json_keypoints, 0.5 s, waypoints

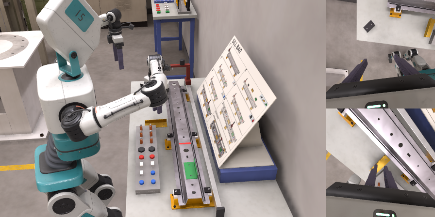R 441 16 90, 0 0 -100, 36 -93 0, 24. L 339 353 213, 0 0 -100, 0 -100 0, 102. Base. Camera 43 -1280 982, 26 79 -55, 94 -33 -3
{"right": {"points": [440.8, 16.6, 209.7, 433.1, 36.7, 89.7, 449.0, -4.3, 89.8]}, "left": {"points": [339.1, 353.5, 332.9, 339.0, 292.1, 213.0, 339.5, 414.5, 212.8]}, "base": [0.0, 0.0, 0.000]}

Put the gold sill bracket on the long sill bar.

{"right": {"points": [435.9, 31.4, 184.9, 441.1, 52.4, 64.8, 430.3, 9.7, 64.9]}, "left": {"points": [339.1, 353.4, 332.9, 339.0, 292.0, 213.0, 339.5, 414.4, 212.8]}, "base": [0.1, 0.0, 0.000]}
